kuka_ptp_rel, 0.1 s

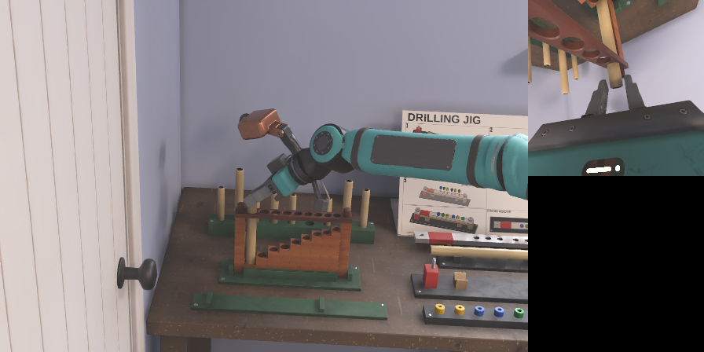R joints 27 5 99 31 32 -40, 805 -306 191, 76 -8 -65, 11 99 0, 28. Camera 376 1211 1008, 23 -87 -44, -96 -28 3

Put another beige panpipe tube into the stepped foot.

PTP_REL {A1 -0.01, A2 -0.03, A3 -0.52, A4 -0.45, A5 0.46, A6 0.54}
GRIP(34.1)
